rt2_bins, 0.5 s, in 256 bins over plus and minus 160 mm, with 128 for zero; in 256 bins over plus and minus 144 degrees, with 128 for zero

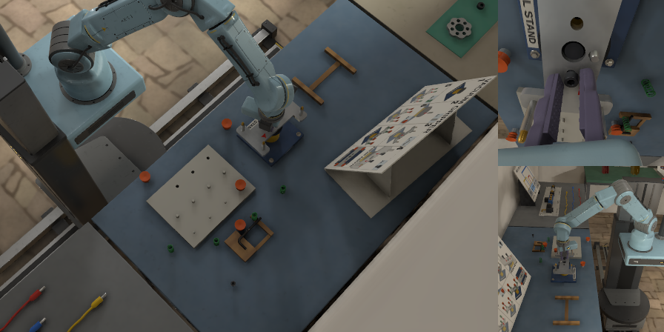R 301 -506 907, 0 1 -100, 34 -94 -1, 18. Base. Camera -267 -945 2387, 28 25 -93, 70 -72 2

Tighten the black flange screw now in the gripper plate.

0 132 134 128 127 128 183 194 128 128 128
